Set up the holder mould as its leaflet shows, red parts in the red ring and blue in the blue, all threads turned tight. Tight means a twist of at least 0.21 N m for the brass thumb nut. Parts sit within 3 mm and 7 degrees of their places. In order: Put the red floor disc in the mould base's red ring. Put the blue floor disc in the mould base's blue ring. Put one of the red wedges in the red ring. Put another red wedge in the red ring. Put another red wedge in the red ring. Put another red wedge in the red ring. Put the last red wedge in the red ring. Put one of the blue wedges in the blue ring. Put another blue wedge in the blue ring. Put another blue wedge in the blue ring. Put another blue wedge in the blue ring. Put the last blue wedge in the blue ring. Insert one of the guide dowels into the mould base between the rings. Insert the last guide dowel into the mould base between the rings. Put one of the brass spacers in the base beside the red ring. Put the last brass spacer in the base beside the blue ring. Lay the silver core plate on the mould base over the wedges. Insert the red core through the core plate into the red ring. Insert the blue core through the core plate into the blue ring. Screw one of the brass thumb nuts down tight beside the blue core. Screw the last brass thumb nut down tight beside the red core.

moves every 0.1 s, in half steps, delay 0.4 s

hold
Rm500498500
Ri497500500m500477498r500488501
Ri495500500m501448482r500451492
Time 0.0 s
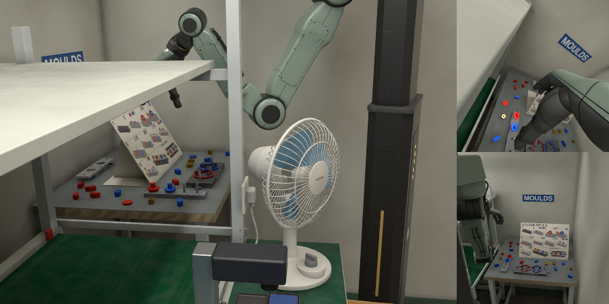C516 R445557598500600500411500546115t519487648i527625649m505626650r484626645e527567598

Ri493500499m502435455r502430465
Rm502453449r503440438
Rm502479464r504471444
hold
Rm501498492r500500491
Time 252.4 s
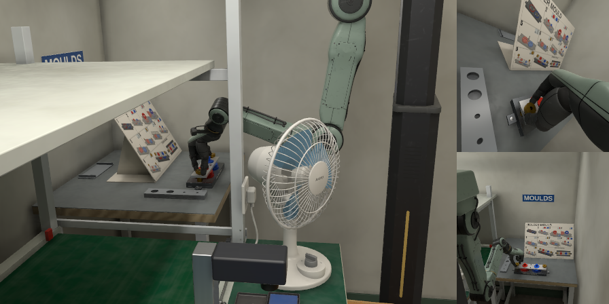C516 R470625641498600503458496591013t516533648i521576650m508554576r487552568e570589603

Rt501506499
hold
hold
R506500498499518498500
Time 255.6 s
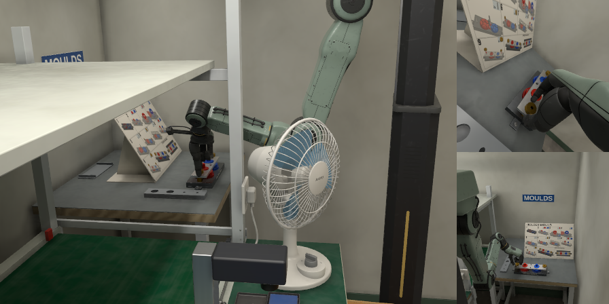C516 R470625641500600503491497600021t520529649i520584650m508553588r487548580e563588603

R501500502498438501500
R501500502498440501500t500501500i500499500
R501498502501448502500t500505500i500495500
R500500500501458502500
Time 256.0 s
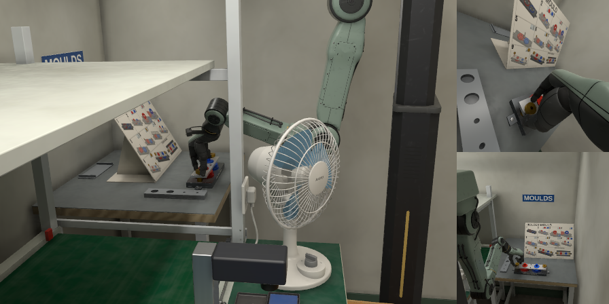C516 R470625641499600503445497583020t520529649i520584650m508552589r487548580e575590603

R500500500499474503500t500505500i500495500
Rt500499500i501495500
R498500501500500500500t500499500i501495500
R498500501t501513497i502488497m500500499r500500499
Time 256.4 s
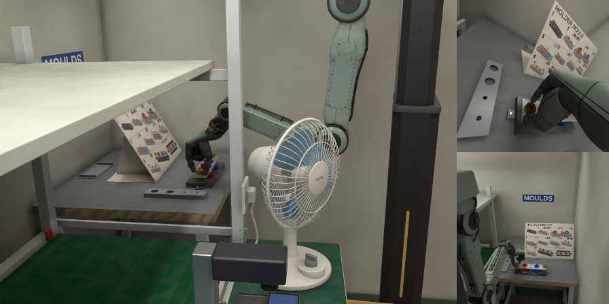C516 R470625641497600502415497553017t520531649i520581650m508552589r487548580e579591603

Rt502529491i504476491m500500496r500500497
Rt503535488i505471488r500500496
Rt502526492i503479492m500500496
R501500502500502500500t502521494i502484494m500500496r500500497
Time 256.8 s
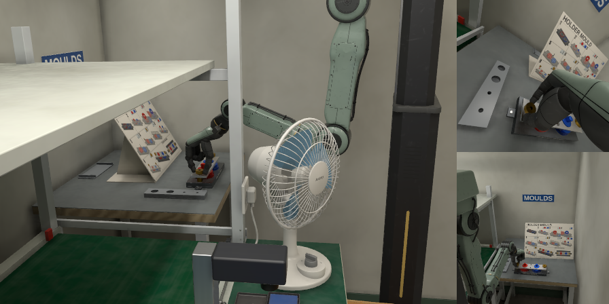C516 R470625641497600502412496546015t520531649i521577650m508552589r487548580e580591603

R501500502500516500500t501518495i501485495m500500496r500500497
R501500502500532500500t502523493i503481493m500500496r500500497
R500500500500546500500t503527492i504477492m500500496r500501497
R501500502500556500500t505531489i505472489m500500496r500501497
